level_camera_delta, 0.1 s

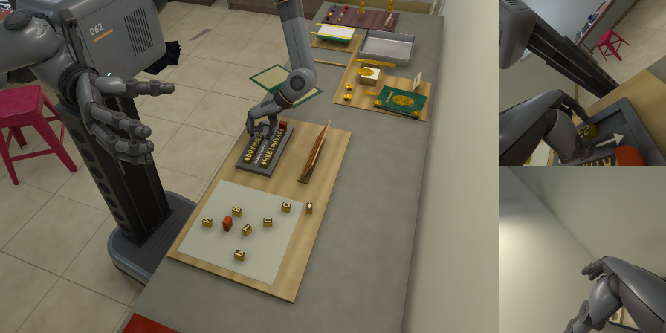R -150 327 421, 99 12 -11, -11 -4 -99, 96, tips 17 -13 122, 29 106 123, 6 107 125, -18 107 121. L -8 803 895, -11 97 -21, 99 9 -11, 22, tips 16 -19 123, 26 -71 125, 6 -44 73, -13 -40 66. Camera 849, -3 73 69, 100 5 0

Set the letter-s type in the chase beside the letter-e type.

R500500500 L501493500500500500502t500502500i500500500m500500501r500500500
